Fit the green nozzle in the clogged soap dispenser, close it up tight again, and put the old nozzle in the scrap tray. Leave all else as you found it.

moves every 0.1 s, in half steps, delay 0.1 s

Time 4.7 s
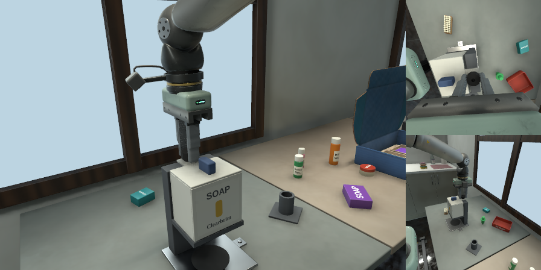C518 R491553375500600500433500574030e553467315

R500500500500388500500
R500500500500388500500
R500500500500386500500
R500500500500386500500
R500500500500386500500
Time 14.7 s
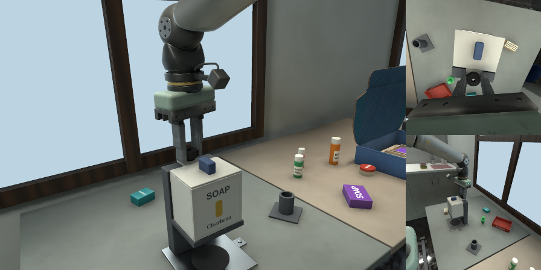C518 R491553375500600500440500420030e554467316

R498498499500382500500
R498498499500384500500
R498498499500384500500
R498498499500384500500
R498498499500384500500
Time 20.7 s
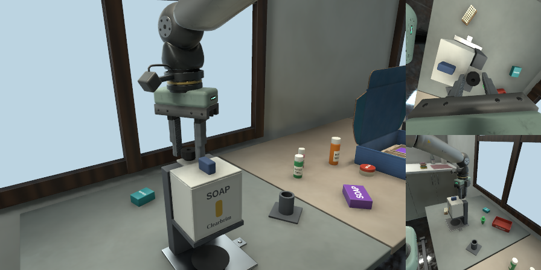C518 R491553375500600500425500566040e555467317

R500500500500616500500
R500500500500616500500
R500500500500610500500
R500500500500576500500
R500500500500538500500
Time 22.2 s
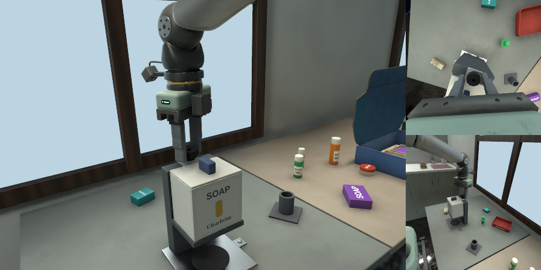C518 R491553375500600500555500583040e554467315

R500500500500516500460e483500481
hold
hold
hold
R500498500500486500500
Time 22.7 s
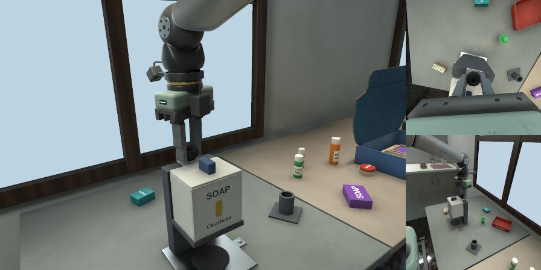C518 R491553375500600500562500578030e552467313

R500498500500442500500
R500498500500402500500
R500498500500386500500
R500496500500384500500
R500496500500382500500
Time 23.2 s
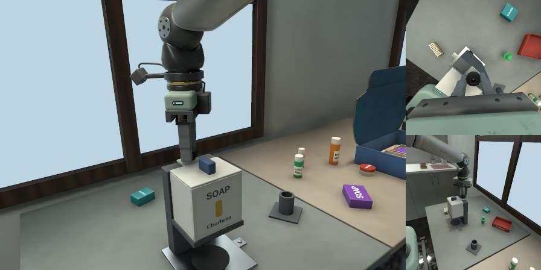C518 R491553375500600500505500600030e552467314

R500496500500382500500
R500496500500384500500
R500496500500384500500
R500496500500384500500
R500496500500384500500
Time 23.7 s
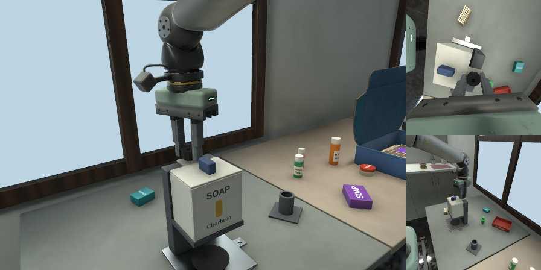C518 R491553375500600500408500539030e553467315

R500496500500384500500
R500496500500384500500
R500496500500384500500
R498494499500384500500
R498494499500382500500
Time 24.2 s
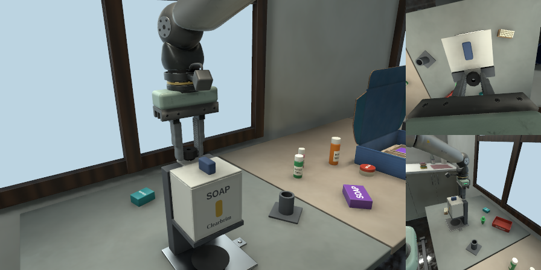C518 R491553375500600500424500435030e554467316

R498494499499382502500
R498494499500384500500
R498494499500384500500
R498494499500384500500
R498494499500384500500
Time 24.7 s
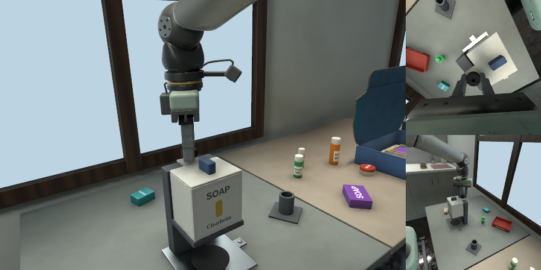C518 R491553375500600500524500403030e556467317

R498494499500382500500
R498494499500382500500
R498492499500384500500
R498492499500384500500
R498492499500384500500
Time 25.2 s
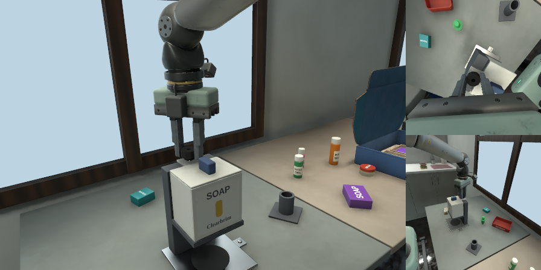C518 R491553375500600500598500478030e557467318

R498492499500396500500
R498492499500434500500
R498492499500468500500
R499492497500482500500
R499492497500484500500
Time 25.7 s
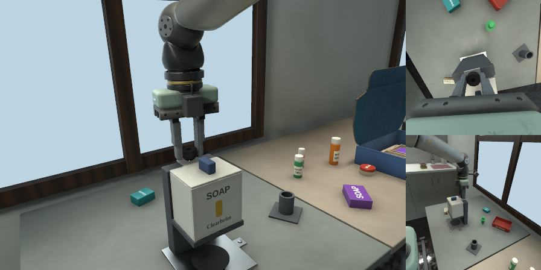C518 R491553375500600500591500541030e557467319

R498492499500484500500
R498492499500484500500
R498492499500484500500
R499492497500486500500
R498492499500486500500
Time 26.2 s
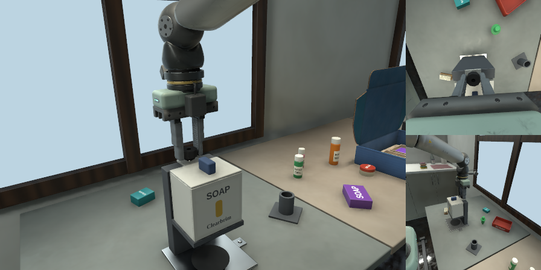C518 R491553375500600500582500557030e557467319

R499492497500484500500
R498492499500484500500
R499492497500484500500
R499494497500484500500e512502516
R499494497500486500500e523504529
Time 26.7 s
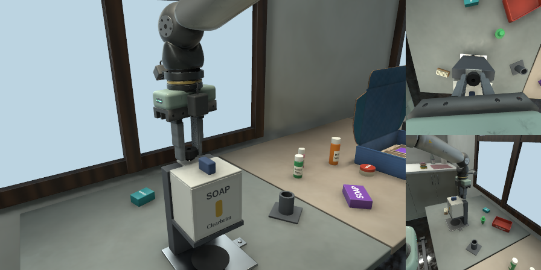C518 R491553375500600500574500568030e557467319

R500492500500492500500
hold
hold
R499496497
R499498497500500500510
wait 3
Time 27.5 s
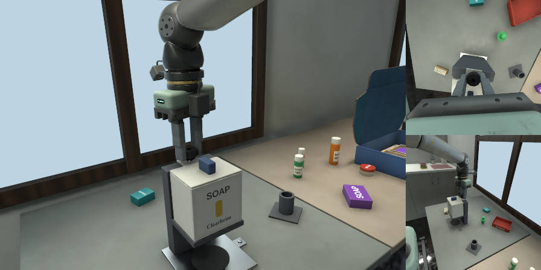C518 R491553375500600500569500573030e560468323

hold
R500500500
R502502501500508500500
R502502501500550500500
R501500498500594500500
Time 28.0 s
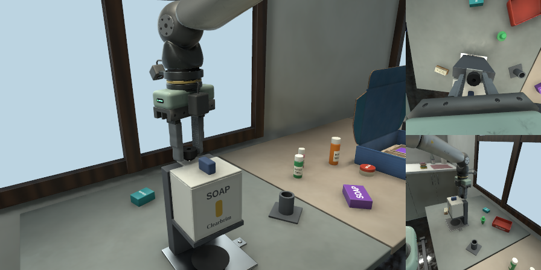C518 R491553375500600500570500571040e560468323

R500502500500612500500
R500500500500616500500
R500500500500618500500
R500500500500616500500
R500500500498616499500
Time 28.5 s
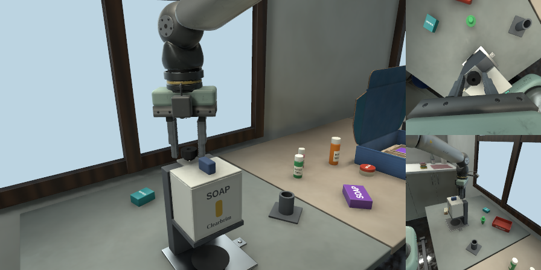C518 R491553375500600500598500478040e559468321

R500498500498616499500
R500500500500616500500
R500500500500616500500
R500500500500616500500
R500500500500618500500
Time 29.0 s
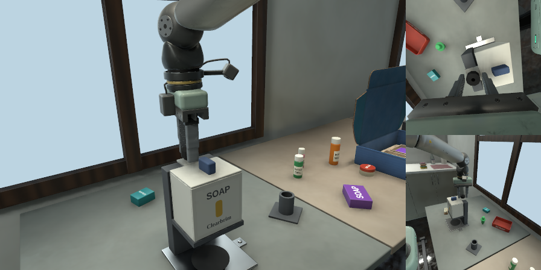C518 R491553375500600500514500401040e557467319

R500500500500616500500
R500500500500616500500
R500500500500616500500
R500500500500618500500
R500500500500616500500
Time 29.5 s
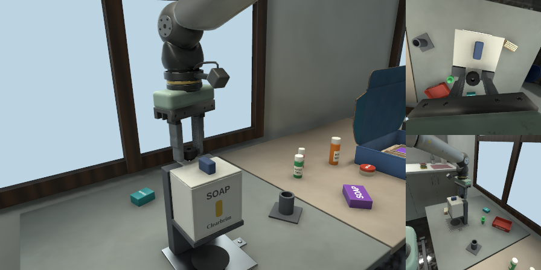C518 R491553375500600500424500435040e557467318

R500500500500616500500
R500500500500616500500
R500500500500618500500
R500500500500618500500
R500500500499616502500
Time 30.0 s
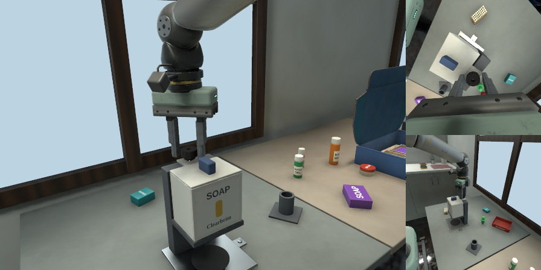C518 R491553375500600500408500539040e555467317

R500500500499616502500
R500500500500616500500
R500500500500616500500
R500500500500610500500
R500500500500574500500
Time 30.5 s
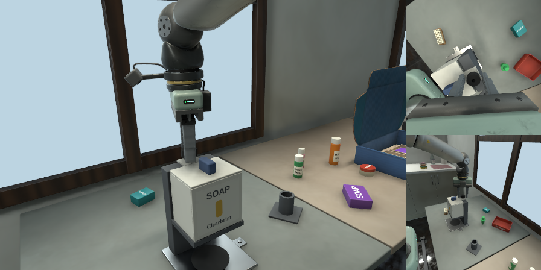C518 R491553375500600500493500600040e555467316

R500500500500536500500
R500500500500518500500
R500500500500514500500
R500500500500514500500
R500500500500514500500
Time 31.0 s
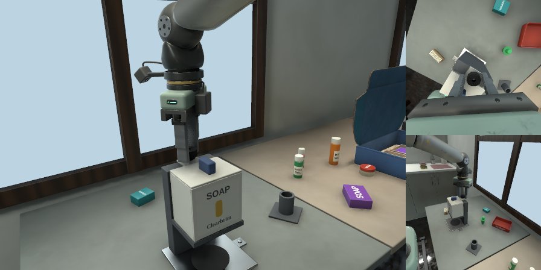C518 R491553375500600500534500594040e554467316

R500500500500514500500
R500500500500514500500
R500500500500514500500
R500500500500514500500
R500500500500514500500
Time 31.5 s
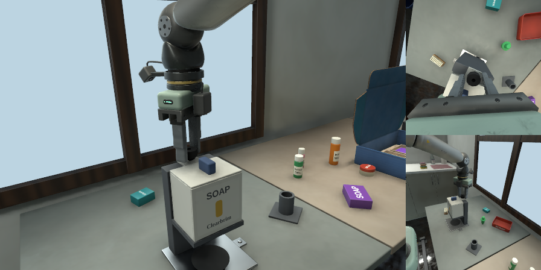C518 R491553375500600500548500588040e554467316

R500500500500514500500
R500500500500514500500
R500500500500514500500
R500502500500514500500e486502488
R500500500500514500460e478502479
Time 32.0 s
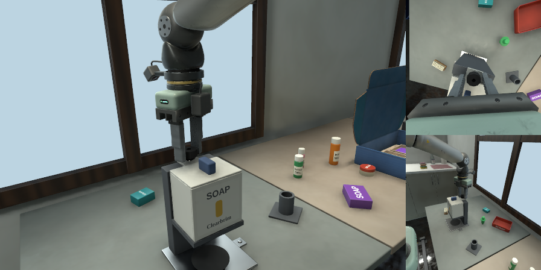C518 R491553375500600500559500581040e553467314

hold
R502498501
hold
R500498500500488500500
R500498500500446500500
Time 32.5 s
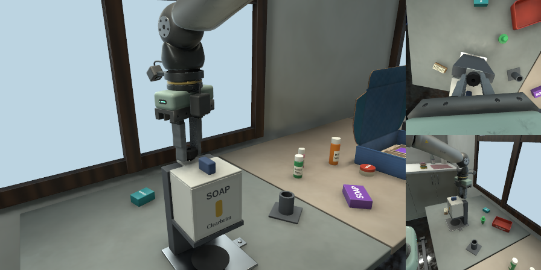C518 R491553375500600500562500578030e551467313

R500498500500404500500
R500498500500388500500
R500498500500384500500
R500496500500384500500
R500496500500384500500
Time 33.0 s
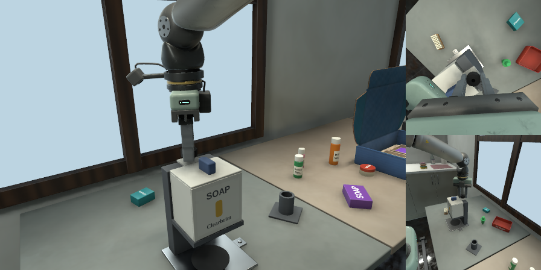C518 R491553375500600500474500597030e552467314

R500496500500382500500
R500496500500384500500
R500496500500384500500
R500496500500382500500
R500496500500382500500
